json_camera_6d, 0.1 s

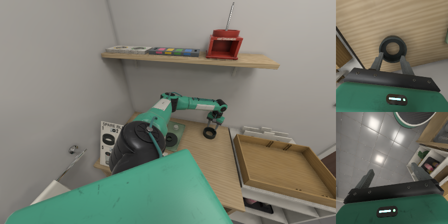R 498 593 108, 0 78 63, -37 -58 72, 110. L 351 120 891, -1 78 63, -75 -42 51, 50. Base. Head 68 39. Camera 748, 0 -78 -63
{"right": {"position": [0.498, 0.593, 0.108], "rotation": [-0.930, 0.232, -0.286, -0.368, -0.585, 0.723], "gripper": 0.110}, "left": {"position": [0.351, 0.120, 0.891], "rotation": [-0.667, 0.464, -0.583, -0.745, -0.424, 0.514], "gripper": 0.050}, "base": [0.000, 0.000, 0.000], "head": [1.194, 0.679]}

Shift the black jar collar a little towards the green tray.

{"right": {"position": [0.498, 0.593, 0.108], "rotation": [-0.930, 0.233, -0.285, -0.368, -0.585, 0.723], "gripper": 0.110}, "left": {"position": [0.350, 0.128, 0.899], "rotation": [-0.667, 0.466, -0.582, -0.745, -0.424, 0.515], "gripper": 0.050}, "base": [0.000, 0.000, 0.000], "head": [1.194, 0.680]}
